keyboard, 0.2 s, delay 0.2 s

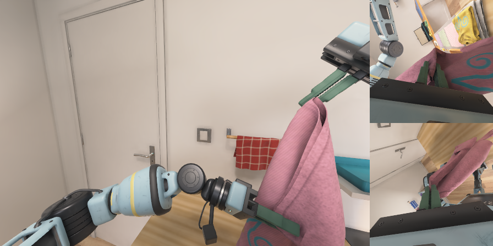R 239 6 256, -57 75 34, 50 65 -58, 3. L 203 248 221, 88 23 -42, 12 74 66, 16. Base. Head 20 10. Camera 605, 0 17 98, 100 0 0

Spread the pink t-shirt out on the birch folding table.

R> x3 L> f2 w2 x15
